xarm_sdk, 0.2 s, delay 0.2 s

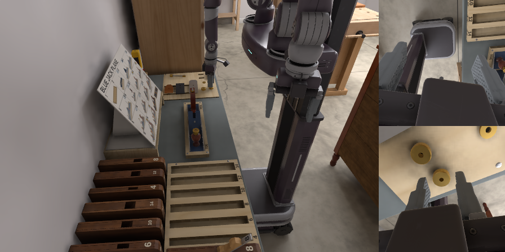R 262 -277 37, -1 0 -100, -25 -97 0, 38. L 131 443 323, 0 -1 -100, 96 -28 1, 94. Base. Camera 400 971 716, 0 -79 -62, -100 4 -5
right.set_servo_cartesian([261.6, -277.4, 37.2, 179.9, 0.4, -14.7])
right.set_gripper_position(347)
left.set_servo_cartesian([130.9, 443.5, 322.7, 179.7, 0.6, 73.9])
left.set_gripper_position(850)
base.move(0.0, 0.0, 0.0)

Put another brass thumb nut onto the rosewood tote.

right.set_servo_cartesian([262.6, -276.6, 26.7, 179.8, 0.3, -14.7])
left.set_servo_cartesian([130.8, 443.8, 322.5, 179.7, 0.6, 73.9])
base.move(-0.1, 0.0, 0.0)
